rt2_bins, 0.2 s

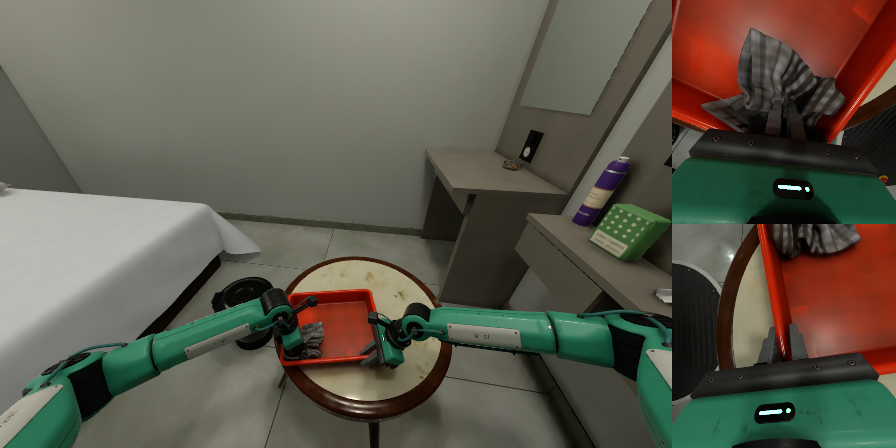R 492 -85 509, -1 58 -81, 100 5 3, 17. L 538 109 495, 8 -21 -97, -92 -38 1, 9. Base. Head 0 32. Camera 142 -1 1182, 85 0 -53, 0 -100 0

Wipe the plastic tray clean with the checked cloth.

0 128 128 128 128 128 128 254 121 135 129 134 130 128 245 128 128 128 128 128
